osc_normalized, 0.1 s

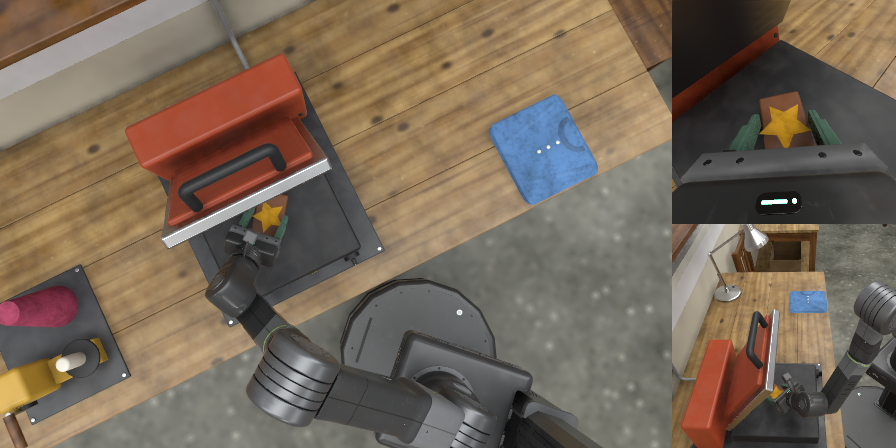R 559 -273 98, 1 -76 -65, -100 -1 0, 69. Camera 364 -219 1281, 4 -7 -100, -95 -32 -1

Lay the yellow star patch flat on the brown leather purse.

[-0.001, 0.004, 0.000, 0.000, 0.000, 0.000, -0.46]
